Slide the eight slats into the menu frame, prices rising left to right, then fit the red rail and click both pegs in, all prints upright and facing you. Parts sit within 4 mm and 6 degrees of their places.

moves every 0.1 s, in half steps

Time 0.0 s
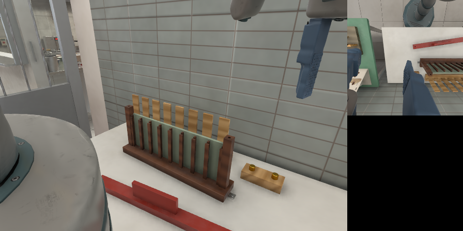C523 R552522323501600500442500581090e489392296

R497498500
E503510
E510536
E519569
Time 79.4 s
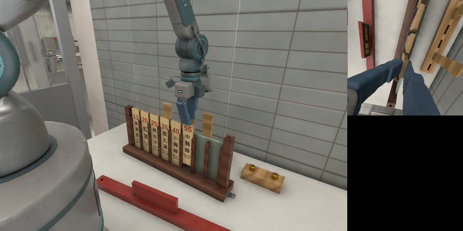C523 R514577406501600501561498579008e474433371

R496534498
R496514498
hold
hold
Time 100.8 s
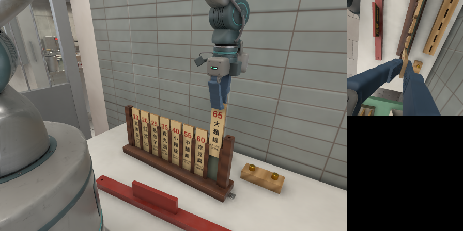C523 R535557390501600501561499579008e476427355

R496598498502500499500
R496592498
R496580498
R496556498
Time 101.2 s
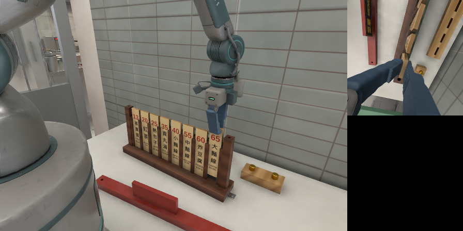C523 R535577390501600502561498579008e485437361

R497534500
R497514500
hold
hold
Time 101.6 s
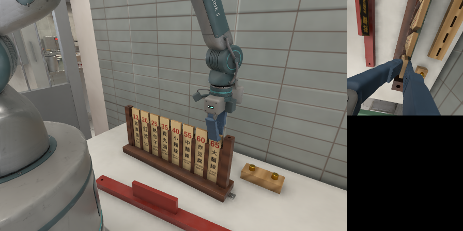C523 R535581390501600502561498579008e487439362

R497506500500500500517
hold
hold
R496504498
R496496498500500500500
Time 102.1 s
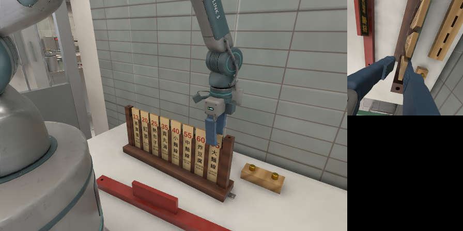C523 R535582390501600502561498579025e488440362

hold
hold
R500494500
R502490503
R502482503
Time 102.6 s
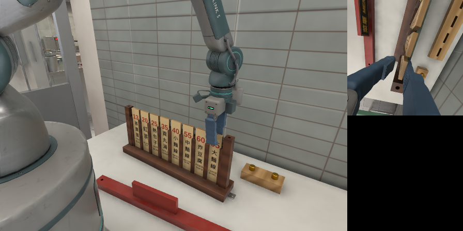C523 R535582390501600502561498579025e488440362

R498468501500500500505
R494444499
R485430497
R455448487500496500500
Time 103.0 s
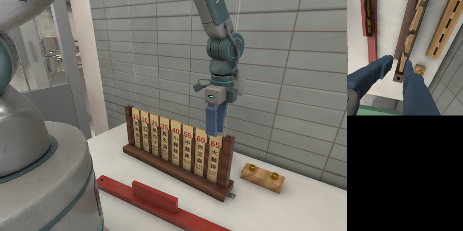C523 R534572390501600502561498579030e482433359

R426482476500494500500
R412518466500492500500
R412542461498492501500
R414554458498494501500
